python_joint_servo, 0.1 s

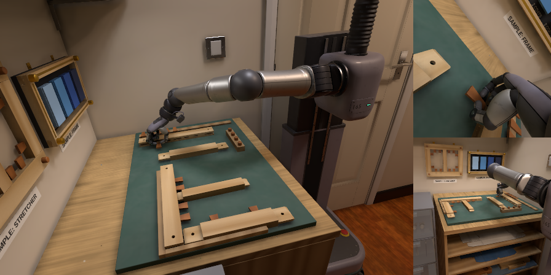R joints 117 67 -97 80 114 -58 -71, -56 -714 24, 2 -1 -100, 1 -100 1, 4, tips 15 27 90, 15 50 91, 5 37 56, -9 35 50. Torso joints 718. Base. Camera 748 -654 449, -87 14 -46, 20 98 -8
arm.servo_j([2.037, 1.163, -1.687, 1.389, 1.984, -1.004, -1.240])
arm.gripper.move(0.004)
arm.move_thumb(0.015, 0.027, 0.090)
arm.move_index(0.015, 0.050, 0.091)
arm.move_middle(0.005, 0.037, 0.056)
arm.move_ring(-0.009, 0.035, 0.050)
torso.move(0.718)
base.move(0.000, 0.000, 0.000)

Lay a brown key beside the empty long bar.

arm.servo_j([2.039, 1.183, -1.698, 1.376, 1.991, -1.016, -1.244])
arm.gripper.move(0.000)
arm.move_thumb(0.015, 0.030, 0.089)
arm.move_index(0.016, 0.048, 0.090)
arm.move_ring(-0.009, 0.034, 0.050)
